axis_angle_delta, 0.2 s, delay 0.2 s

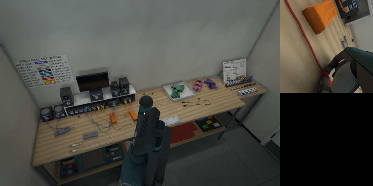R 79 -463 0, -37 -18 -91, 56 -83 -7, 2, tips 18 33 106, 19 58 107, 6 43 70. Base. Camera -68 552 1282, 18 -73 -66, -96 -27 3

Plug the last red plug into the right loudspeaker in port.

position: 0.0 0.1 0.5; rotation: 0.49 0.86 -0.17 0.2; gripper: 0.0; thumb: 0.1 0.8 -0.3; index: 0.2 -0.8 -0.3; middle: 0.1 0.0 -0.4
base: 0.0 0.0 0.0
